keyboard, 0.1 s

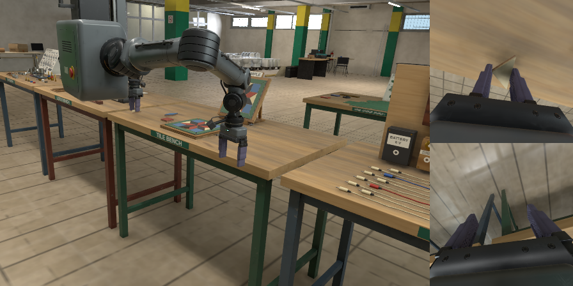R 78 405 1118, 0 100 0, -59 0 81, 94. L -447 407 1897, 0 100 0, 82 0 -57, 35. Base. Camera 460, 1 30 95, 100 -5 0

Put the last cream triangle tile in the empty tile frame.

L> d20 s15 e6 x9
